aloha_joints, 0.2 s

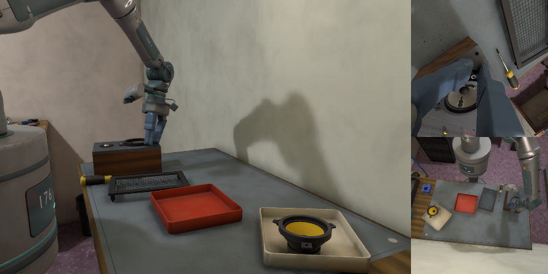R joints -53 58 77 2 62 -86, 376 477 909, -20 -22 -96, -63 -71 30, 13. Torso joints 280. Base. Camera 365 -644 1140, 18 96 -19, 98 -19 -2
[-0.932, 1.016, 1.341, 0.031, 1.080, -1.501, 0.14, 0.280, 0.000, 0.000, 0.000]

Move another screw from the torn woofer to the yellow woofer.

[-0.932, 1.019, 1.342, 0.031, 1.075, -1.502, 0.14, 0.280, 0.000, 0.000, 0.000]
